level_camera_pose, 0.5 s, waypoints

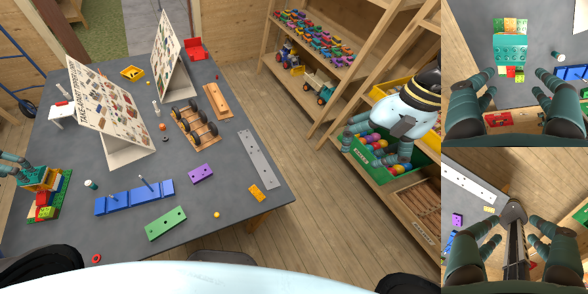R 312 336 218, -5 100 -6, 80 0 -60, 46, tips 19 -31 131, 19 31 131, -19 31 131, -19 -31 131. L -616 499 230, 6 99 -9, 98 -4 19, 65, tips 18 41 133, 19 -40 133, -19 -40 133, -19 40 133. Base. Head 4 56. Camera 1464, 0 83 56, 100 0 0
R578584305495600494580500440046t500500500i500500500m500500500r500500500 L346625307506599491598496519065t500500500i500500500m500500500r500500500 B500500500 E500500

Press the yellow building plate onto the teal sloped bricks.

R578584304495600494580500440046r500500499 L346625307506599491598496518112t500525498i500474498m500474498r500526498
